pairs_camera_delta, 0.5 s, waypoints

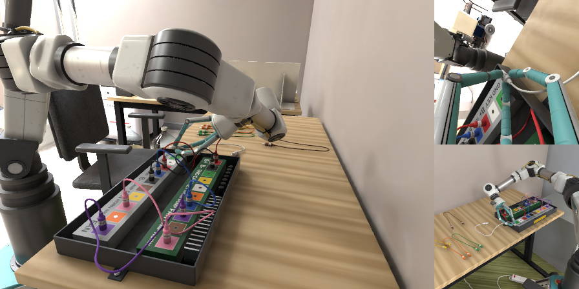R -119 10 801, -84 40 37, 49 85 19, 11, tips 0 -14 199, 10 5 199, -10 5 199. Base. Camera 346, 2 -93 -36

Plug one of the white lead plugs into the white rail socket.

position x=+0 y=-22 z=-10 rotation rx=-1.7 ry=+0.8 rz=-0.9 grip=-11 thumb thumb_x=+0 thumb_y=+14 thumb_z=-5 index index_x=-15 index_y=-10 index_z=-7 middle middle_x=+15 middle_y=-11 middle_z=-7 | base forward=+0 left=+0 turn_left=+0.0
